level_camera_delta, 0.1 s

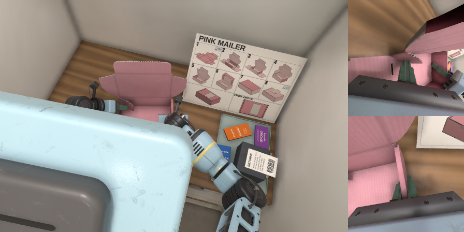R 48 893 433, -1 84 55, 100 -2 4, 9. L -153 881 464, 63 69 35, 78 -58 -25, 0. Base. Camera 915, 6 90 44, 100 -6 0

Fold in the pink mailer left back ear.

R502508500504499498491 L464497479501498504501 B500500500
